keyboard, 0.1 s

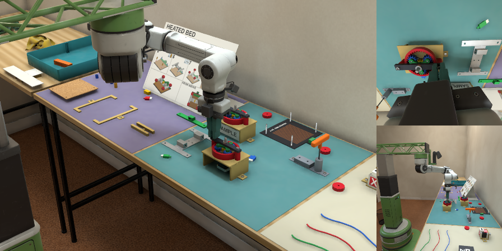R 61 824 1485, 0 100 0, -78 0 63, 7. Base. Camera 934, -1 47 88, 100 3 0

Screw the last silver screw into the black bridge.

> e12 x7
